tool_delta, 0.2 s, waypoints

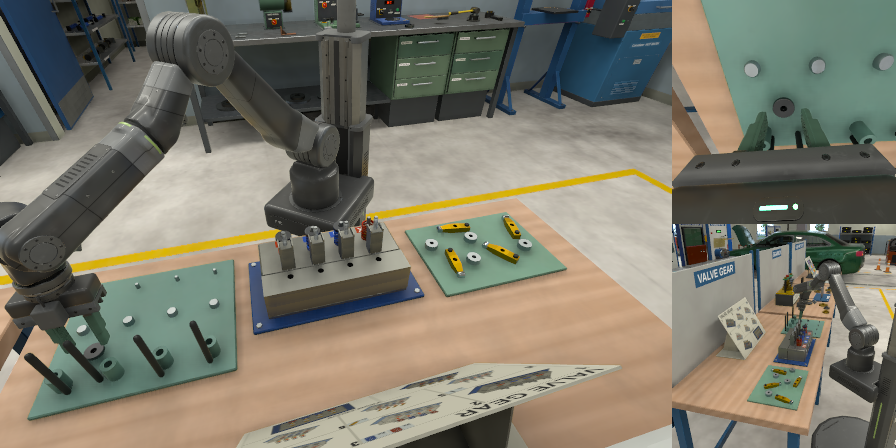R -441 519 327, 4 99 -13, 96 0 29, 43. Base. Camera 561, -1 63 78, 100 1 0

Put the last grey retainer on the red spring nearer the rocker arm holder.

R502500511 B500500500
